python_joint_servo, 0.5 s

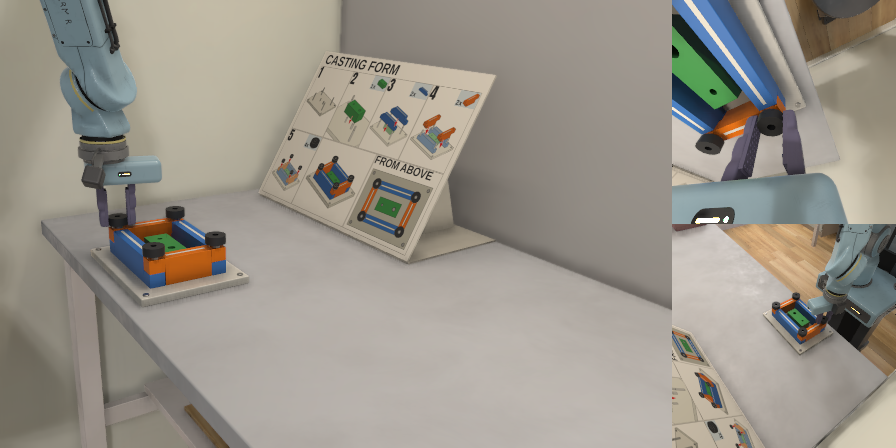R joints -6 25 19 133 -27 28 -40, 393 137 69, 0 0 -100, -97 25 0, 26. Torso joints 500. Camera 87 -837 390, 57 76 -31, 81 -59 4
arm.servo_j([-0.107, 0.444, 0.340, 2.326, -0.478, 0.485, -0.700])
arm.gripper.move(0.026)
torso.move(0.500)

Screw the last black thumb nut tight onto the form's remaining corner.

arm.servo_j([-0.378, 0.444, 0.029, 2.279, -0.150, 0.483, 0.168])
arm.gripper.move(0.000)
